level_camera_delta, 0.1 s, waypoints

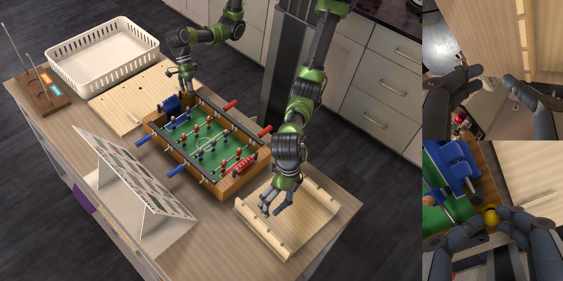R -93 1091 1142, -1 100 3, -43 -3 90, 13, tips 0 -19 144, 12 12 146, -12 11 146. L 194 1007 521, -36 81 -47, 84 50 22, 25, tips 0 21 145, 12 -21 147, -12 -21 146. Base. Camera 2056, 1 78 62, 100 -1 0

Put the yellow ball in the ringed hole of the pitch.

R500509500499500501487t500508498i500493497m500494497 L500500500500500500501t500500500i500499500m500499501 B500500500
